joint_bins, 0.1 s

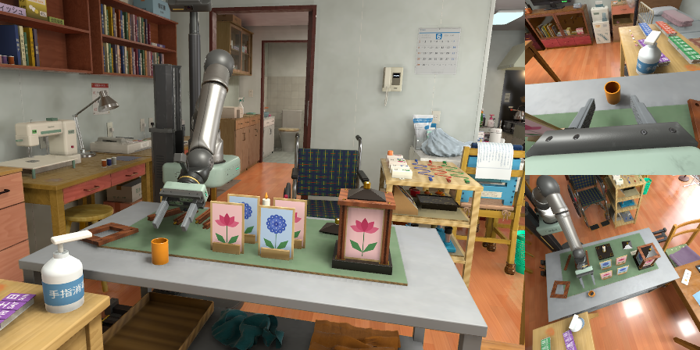R joints 58 51 -16 98 28 -23 -4, 225 -695 75, 0 -84 -55, -100 0 0, 64. Torso joints 446. Base. Camera 660 -1552 395, -23 95 -20, 97 24 2

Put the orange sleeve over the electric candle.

129 130 128 125 128 129 128 148 128 128 128 128
